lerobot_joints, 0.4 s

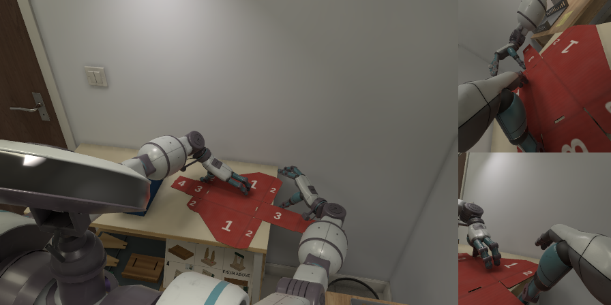R joints 54 12 -8 39 107 -53 -70, 921 -140 867, 28 76 -59, 73 23 65, 119, tips 21 -14 152, 30 130 154, 6 130 154. L joints 77 13 -66 28 106 -64 -101, 893 98 819, 21 -8 -97, 7 100 -7, 119, tips 17 45 129, 30 -160 130, 6 -160 131. Torso joints 542. Base. Camera -171 -314 1913, 74 27 -62, 34 -94 0
{"right_j1.pos": 54.3, "right_j2.pos": 12.1, "right_j3.pos": -8.3, "right_j4.pos": 38.6, "right_j5.pos": 107.0, "right_j6.pos": -52.7, "right_j7.pos": -70.3, "right_grip.pos": 100, "right_thumb_x.pos": 21.4, "right_thumb_y.pos": -13.7, "right_thumb_z.pos": 151.9, "right_index_x.pos": 29.9, "right_index_y.pos": 129.7, "right_index_z.pos": 153.6, "right_middle_x.pos": 5.8, "right_middle_y.pos": 130.3, "right_middle_z.pos": 154.5, "left_j1.pos": 76.7, "left_j2.pos": 13.3, "left_j3.pos": -65.6, "left_j4.pos": 27.9, "left_j5.pos": 106.2, "left_j6.pos": -63.9, "left_j7.pos": -101.3, "left_grip.pos": 100, "left_thumb_x.pos": 17.3, "left_thumb_y.pos": 44.8, "left_thumb_z.pos": 129.3, "left_index_x.pos": 29.9, "left_index_y.pos": -159.6, "left_index_z.pos": 130.5, "left_middle_x.pos": 5.7, "left_middle_y.pos": -160.3, "left_middle_z.pos": 131.3, "t1.pos": 541.6, "forward.pos": 0.0, "left.pos": 0.0, "turn_left.pos": 0.0}

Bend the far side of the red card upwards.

{"right_j1.pos": 50.5, "right_j2.pos": 14.7, "right_j3.pos": -9.1, "right_j4.pos": 44.9, "right_j5.pos": 107.7, "right_j6.pos": -55.4, "right_j7.pos": -67.4, "right_grip.pos": 100, "right_thumb_x.pos": 21.2, "right_thumb_y.pos": -13.5, "right_thumb_z.pos": 151.9, "right_index_x.pos": 30.0, "right_index_y.pos": 129.5, "right_index_z.pos": 153.6, "right_middle_x.pos": 5.7, "right_middle_y.pos": 130.2, "right_middle_z.pos": 154.5, "left_j1.pos": 73.7, "left_j2.pos": 18.3, "left_j3.pos": -66.9, "left_j4.pos": 41.3, "left_j5.pos": 104.8, "left_j6.pos": -63.8, "left_j7.pos": -87.0, "left_grip.pos": 100, "left_thumb_x.pos": 24.8, "left_thumb_y.pos": 44.0, "left_thumb_z.pos": 130.3, "left_index_x.pos": 29.9, "left_index_y.pos": -159.6, "left_index_z.pos": 130.5, "left_middle_x.pos": 5.7, "left_middle_y.pos": -160.3, "left_middle_z.pos": 131.3, "t1.pos": 541.4, "forward.pos": 0.0, "left.pos": -0.2, "turn_left.pos": 0.0}
